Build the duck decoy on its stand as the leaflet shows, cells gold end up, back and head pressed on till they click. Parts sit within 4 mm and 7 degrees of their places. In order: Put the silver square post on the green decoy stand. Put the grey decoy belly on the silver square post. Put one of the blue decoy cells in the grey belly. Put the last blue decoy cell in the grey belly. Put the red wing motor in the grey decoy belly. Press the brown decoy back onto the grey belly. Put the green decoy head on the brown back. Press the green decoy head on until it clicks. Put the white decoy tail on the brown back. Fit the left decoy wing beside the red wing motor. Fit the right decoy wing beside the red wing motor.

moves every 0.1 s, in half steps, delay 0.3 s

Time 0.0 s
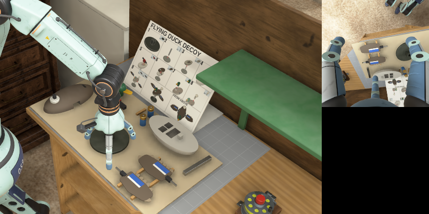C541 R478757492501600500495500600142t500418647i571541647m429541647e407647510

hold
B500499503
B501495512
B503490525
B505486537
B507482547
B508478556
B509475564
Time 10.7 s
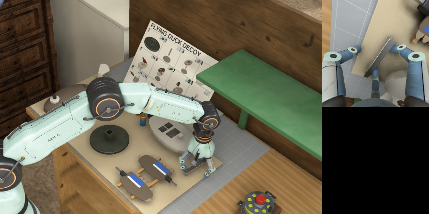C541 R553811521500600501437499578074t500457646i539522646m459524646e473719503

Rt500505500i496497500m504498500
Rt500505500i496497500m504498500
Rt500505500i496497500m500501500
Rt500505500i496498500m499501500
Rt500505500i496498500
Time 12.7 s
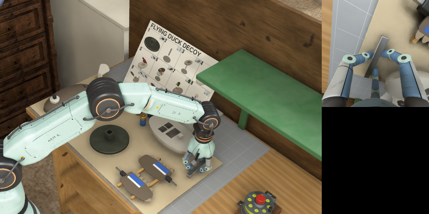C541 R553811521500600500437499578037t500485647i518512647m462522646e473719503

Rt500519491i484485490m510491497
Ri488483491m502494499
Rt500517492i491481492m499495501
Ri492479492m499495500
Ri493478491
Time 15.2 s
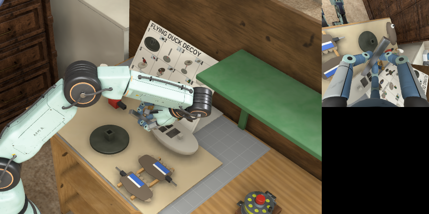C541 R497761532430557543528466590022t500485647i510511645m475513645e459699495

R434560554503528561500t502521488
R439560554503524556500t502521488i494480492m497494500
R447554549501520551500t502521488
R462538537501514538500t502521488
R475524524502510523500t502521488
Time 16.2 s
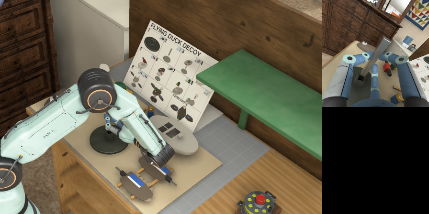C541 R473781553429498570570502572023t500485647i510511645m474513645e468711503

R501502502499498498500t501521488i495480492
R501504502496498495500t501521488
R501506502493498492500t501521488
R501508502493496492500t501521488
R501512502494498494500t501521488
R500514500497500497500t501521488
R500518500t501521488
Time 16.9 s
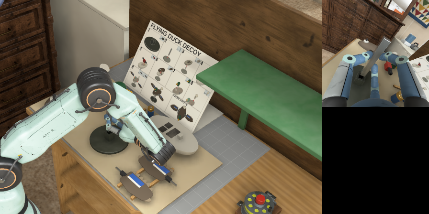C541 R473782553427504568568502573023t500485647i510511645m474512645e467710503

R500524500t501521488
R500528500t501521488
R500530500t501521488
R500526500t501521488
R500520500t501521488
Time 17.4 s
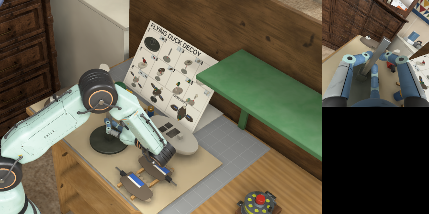C541 R473788553427506568568502573023t500485647i510511645m474512645e469713504

R500510500t501521488
Rt501521488
Rt501521488
Rt501521488
Rt501516492i493487495m499497500
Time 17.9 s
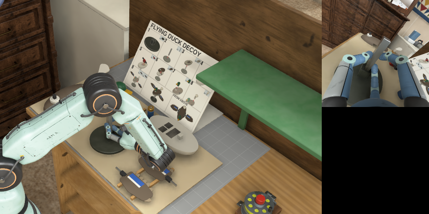C541 R473792553427506568568502573023t500485647i510511645m474512645e471716504

Rt500506498i498495499m499498500
Rt500499500i501500500m499500500
Rt500497500i503501500m497501500
Rt500495499i505502500m495502500
Rt500483499i516506501m487508501
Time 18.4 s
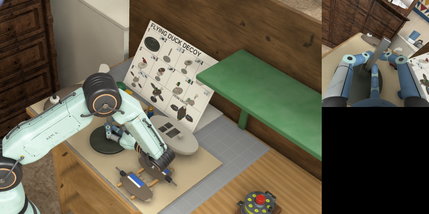C541 R473792553427506568568502573024t500484647i510512645m474513645e471716504

Rt500484499i516505501m490507501
Rt500490500i511503501m496504501
Rt500498500i505500501m503500501
R503500497t500501500m506498500
R510500492m508496500
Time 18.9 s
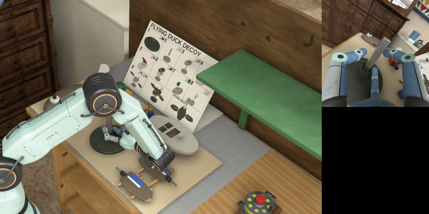C541 R473792553427506568568502573055t500467646i526517646m463520646e471716504

R519500482
R527498475
R526496478
R519498482
R509500490
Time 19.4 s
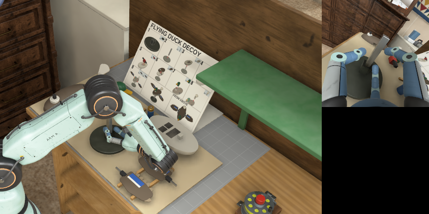C541 R477792549427506568568502573049t500467646i528516647m472516646e473718502

hold
hold
hold
R499492503497494492500t500488500i511506500m489506500
R499482503492488484500t500476500i521512500m479512500
R501468502487482471500t500467500i529517500m470517500
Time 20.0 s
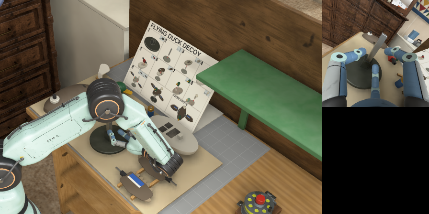C541 R479792547427506568568502573048t500467646i528516647m472516646e474718501

R506456500482474457500t500464500i533519499m467519500
R516446498479470448500t500472498i528516497m472517497
R528442496479466442500t500483498m483510497
R544446497482464438500t500491497
R559454498486466437500
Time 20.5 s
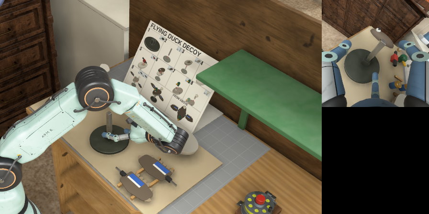C541 R481783547423539550552494585139t500422647i567539647m433538647e463705502

R570466500488466436500t500499499
R577478506488466438500
R581490511490468442500
R582498515493470445500
R581504519496472448500
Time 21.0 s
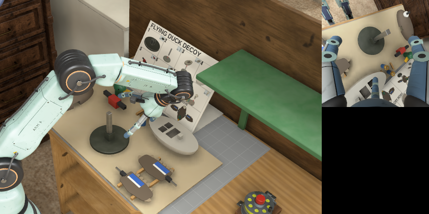C541 R498773545449584518515488598142t500414644i574543645m426543645e452697505

R578510523497474450500
R565532521498478458500
R554556519499482467500
R537578514499488475500
R523588511500492483500
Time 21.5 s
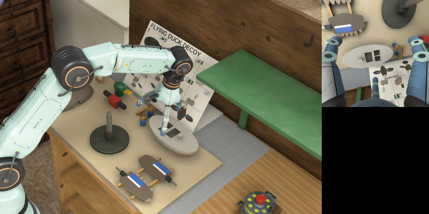C541 R521775550490599505485493599142t500414644i574543645m426543645e450697509

R513570506501496491500
R508548504501498496500
R503524501
hold
hold
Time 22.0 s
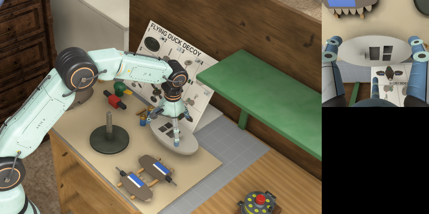C541 R528793552504600505477496597142t500414644i574543645m426543645e453701512

hold
R499510498
R499522498
R502534499
R502540499
R500534500
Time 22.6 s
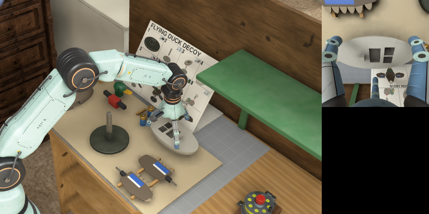C541 R528796552504600505477496597142t500414644i574543645m426543645e454702513

R500520500
R500508500
hold
R500500500
Rt500507502i495497502m505497502
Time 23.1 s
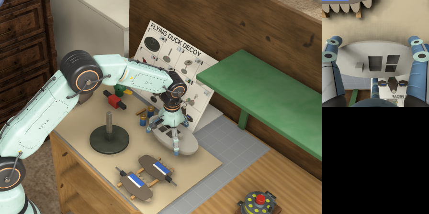C541 R528804552504600505477496597142t500414644i574543645m426543645e456704514

hold
Rt500505502
Rt500501501i495497501m506497501
Rt500501500i495497500m501499500
Rt500502501i499500501m501499501
Rt500510503i490495504m513493505
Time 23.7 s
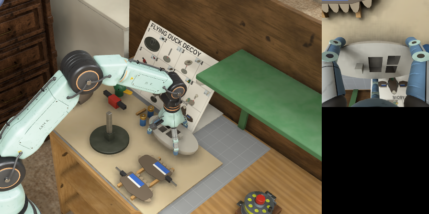C541 R528804552504600505477496597142t500420646i567538646m430540646e456704514

Rt500519504i477488505m527484506
Rt500525504i467482504m536479505
Ri470487503m537477504
Ri474493503m534478505
Ri475498502m534476505
Ri475499502m534475505
Rt499518503i475500502m534473505
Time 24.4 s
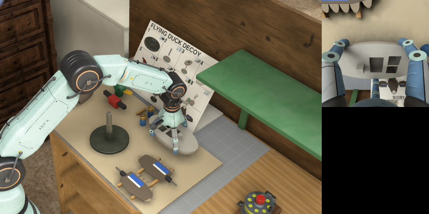C541 R528804552504600505477496597129t500428648i560529650m431541646e456704514

hold
R500498500
R498490501t499518503i477499501m536472506
R490476502500506500500t498518503i477500501
R479458501500516500500t498518503i477501501m537472506
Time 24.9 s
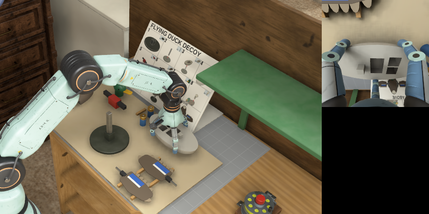C541 R528804552504600505477497597130t500429649i557531650m429541645e456704514

R465438502500526500500t498518503i478501501m538472506
R450426503501536502500t498517503i479501501
R439420503499542503500t498517503i479502501m539471506
R435418502499546503500t498517503i480502501
R434416505499548504500t497517503i480503501
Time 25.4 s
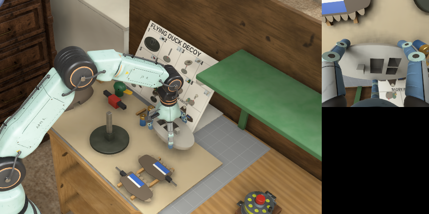C541 R522793553504600504492496600130t500429649i556532650m428541645e447696511

R436418504499548504500t497517503i481503501m540471506
R434424505499550503500t497517502i481504500
R431436504498552501500t497517502i482504500m541470505
R425454504498554501500t497516502
R419472506500558500500t497516502i484505500
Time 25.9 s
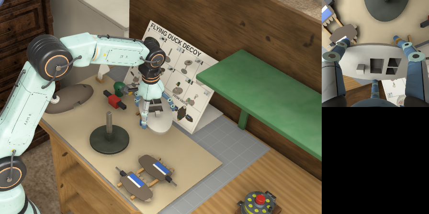C541 R505771554503600502536497593130t500429649i556533650m427541645e431685505

R417486507500560500500t497516502m541469505
R415496505498562501500t497516502i484505501
R418504504500562500500t497516502m542468505
R427512505500556500500t497516502
R444514503500542500500t497516502
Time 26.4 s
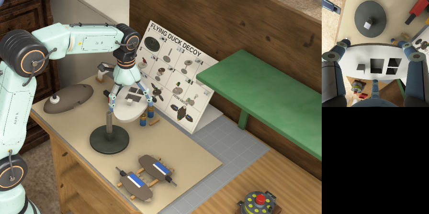C541 R483762555504600499579497561129t500430649i555533650m428541645e418678498

R465514502500526500500t497516502
R481512500500514500500t497516502
Rt497516502
Rt497516502
Rt497516502
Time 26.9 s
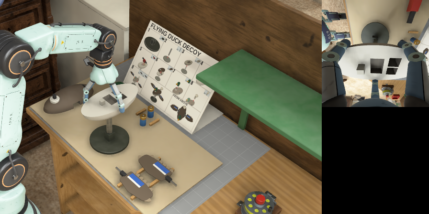C541 R467765556504600498597497525129t500430649i555534650m428541645e413677493

Rt497516502
R500500500t497516502
R498504501499498503500t497516502
R499508503499496503500t497516502m543469505
R501510502t497516502
R500514500t497516502
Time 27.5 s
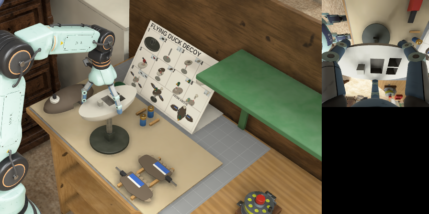C541 R467766556503600498597498525129t500430649i555534650m428541645e413677494

R500518500t497516502i484504500
R500520500t497516502
R500524500t497516502
R501522502t497516503
R501516502t497516503
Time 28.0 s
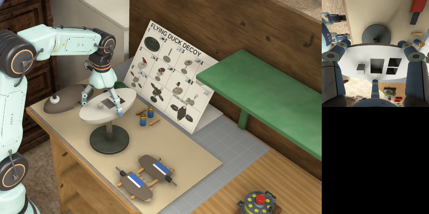C541 R467771557503600497597498526129t500430649i555534650m428541645e414677495

R500510500t497516503
Rt497516502
Rt497516502
Rt497516502
Rt497516502
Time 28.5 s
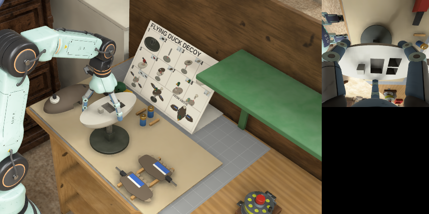C541 R467775557503600497597498526129t500430649i555534650m428541645e415678496

R500500500t498508502i493500501m521484507
Rt500499500i499500500m500500501
Rt500498500i502501500m498501500
Rt500496500i504503501m498501499
Rt500487497i513508497m494503496
Rt500484494i518510494m494503495
Rt500489495i514508494m497502497
Ri508504496m503499502
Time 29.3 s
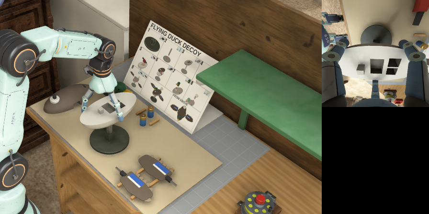C541 R467775557503600497597498526142t500423648i562536650m423544643e415678496

Rm504498503
Ri501500499
Rt500501500
hold
R500498500
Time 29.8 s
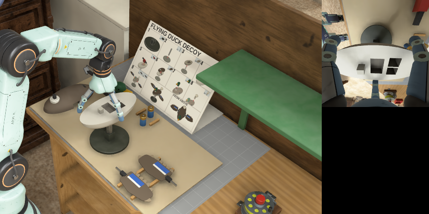C541 R467775557503600497597498526142t500412643i575544644m423544643e415678496

R500492500
R501478502
R499462503
R498456501
R500462500
R500478500
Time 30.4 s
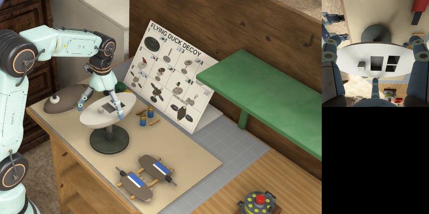C541 R467770557503600497597498526142t500413643i576544644m424544643e414677495

R500492500
hold
hold
R506494506501496502500t500505503i495497503m506497503
R513488512501490502500t500511504i489494503m511494504
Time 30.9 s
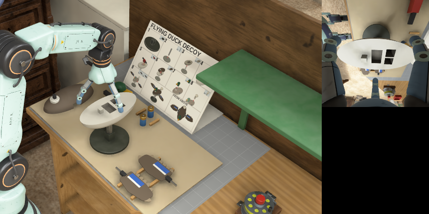C541 R467765557503600497597498526142t500413643i576544644m424544643e413677494

R525480521501482502500m511494503
R535470528500476500500t500508501i489494501m510494501
R542464534500472500500i490494500m510494500
R547460536501468502500t500503500i491494500m510494500
R548460538501468502500t500508500i491494500m510494500
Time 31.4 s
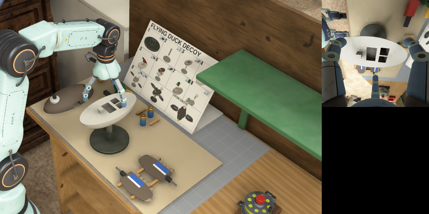C541 R472760561502600498593499538133t500424647i564537647m436537647e416678498

R548460538501468502500t500509500i490494500m510494500
R548464538500466500500t500509500i490495500m510494500
R550470539502466499500t500508500i490495500m510494500
R554480542503464501500t500509500i490494500m510494500
R557488545501460502500t500509500i490494500m510494500
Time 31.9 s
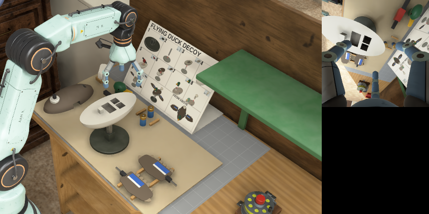C541 R485749571501600499576500565102t500435647i548528647m451528647e426684508

R561496550500458500500t500509500i490494500m510494500
R561502550502460499500t500509500i489494500m511494500
R558508547503462501500t500509500i489494500m511494500
R550516539503466501500t500511500i491495500m509495500
R536534529502474499500t500512500m505497500
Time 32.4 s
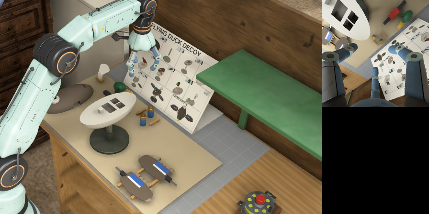C541 R501746584500600500547500588070t500449647i534519647m466519647e441698523

R521548518502484499500t500512500m503498500
R510560509t500513500
R501568504t500506498i492495497m508495497
R498570501t500505500i499499500m501500500
R498570501t500502500
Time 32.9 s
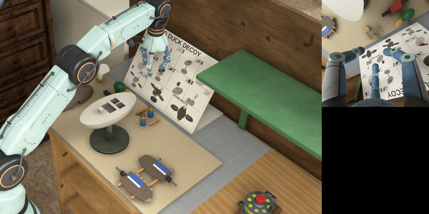C541 R510756591499600501528499596044t500467647i525515647m475514647e450710530

R500572500i503502501m497502501
R500574500
R500574500
R500570500
R500564500
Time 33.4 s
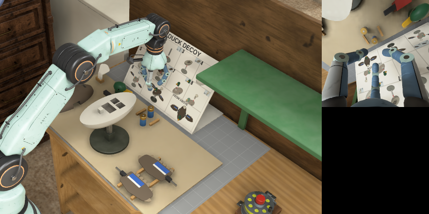C541 R510776591499600501528499596039t500472647i524514647m476514647e448708529

R500558500
R500544500
R498526501
R500512500
hold
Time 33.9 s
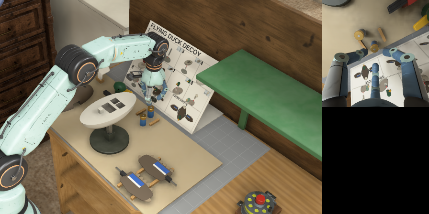C541 R510793591499600501528499596040t500472647i524514647m476514647e450711530

hold
hold
R499506498
R499516498499500498500
R501526497
R502532499
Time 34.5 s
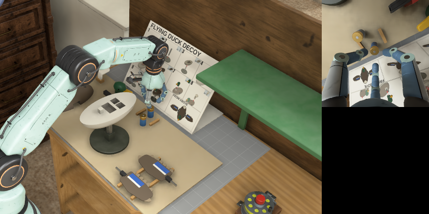C541 R510795591500600501528499596040t500472647i524514647m476514647e450711531

R500526500
R500514500
R500506500
hold
hold
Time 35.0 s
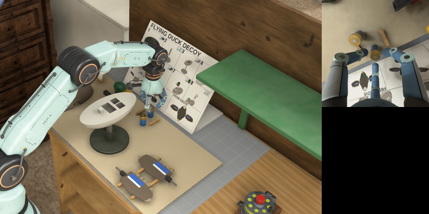C541 R510801590500600501529499596040t500472647i524514647m476514647e451712531

Rt500505500i496497500m504497500
hold
Rt500505500i495497500m504497500
Rt500505500i495497500m505497500
Rt500505500i495498500m505498500
Rt500505500i495497500m505498500
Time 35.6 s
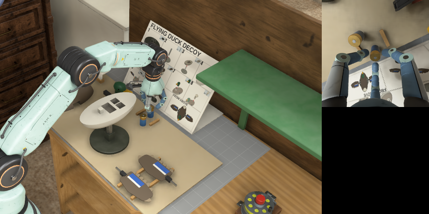C541 R510802590500600501529499596032t500476647i521512647m479512647e451713531

Rt500501500i499500500m505497500
Rt500504499i495497498m504497498
Rt500510495i487492493m512493493
Rt500513494i484491491m514492491
hold
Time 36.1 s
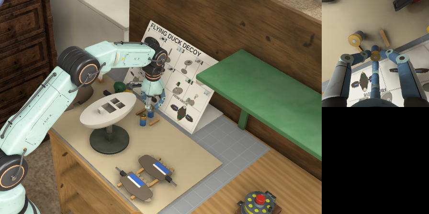C541 R510801590500600501529499596023t500480647i517510647m484509647e451712531

hold
R500492500
R499480503
R500460511
R499438515
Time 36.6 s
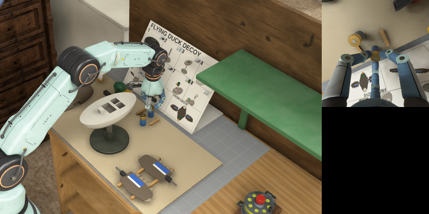C541 R510801590500600501529499596020t500482647i516509647m485509646e451712531

R493418509t500513494i484490491m515491492
R485404499t500514493i482489489m517490490
R476394487t500516492i480488488m519489489
R472392476
R468394469
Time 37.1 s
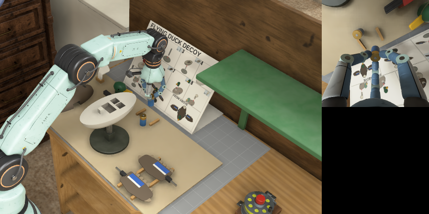C541 R508783592501600501528499596020t500482646i516509646m485509646e448708530

R464404466
R455426457
R443450448
R433478439
R429498432
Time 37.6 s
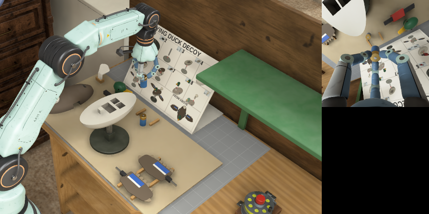C541 R498756584501600501528498596020t500482646i516509646m485509646e438694520

R431510433
R438516441
R455514457497500503500
R471508472
R487504488t500513493i483489490m516492491
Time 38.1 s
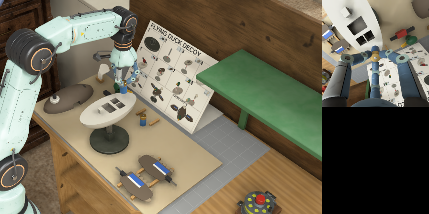C541 R480756567501600502528498596020t500482646i516509646m485509646e421681503

Rt500512495i485490492m514493493
Rt500511495i486491492m513493493
hold
R500500500
R500506500
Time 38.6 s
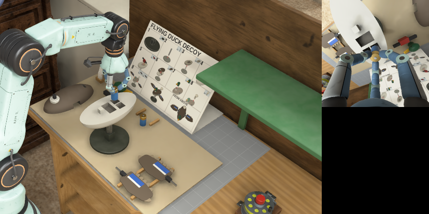C541 R476757563500600500528500596020t500482646i516509647m485509646e419679500

R501510502
R501514502
R500518500
R500522500
R500524500
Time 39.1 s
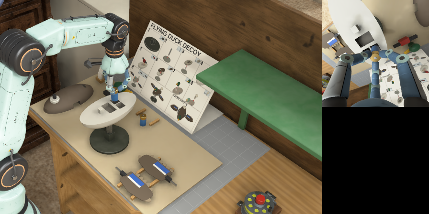C541 R476759564499600500528500596020t500482646i516509647m485509646e419679500

R502530499
R502530499
R500526500
R500520500
R500510500
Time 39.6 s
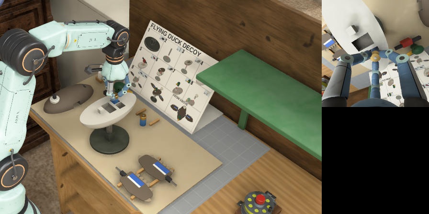C541 R476766563499600500528500596020t500482646i516509647m485509646e420680501

R500502500
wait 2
R500500500t500506497i492495496m506496497
Rt500501500i499500500m501500500
Rt500498500i502501500m498501500
Rt500496500i503502500m497502500
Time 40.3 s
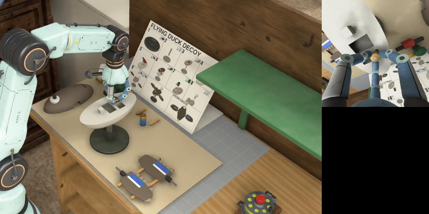C541 R476769564500600500528500596020t500482646i516509647m485509646e421680502

Rt500492500i506503500m494504500
Ri506503500m494503500
Rt500496500i504502500
hold
R500498500
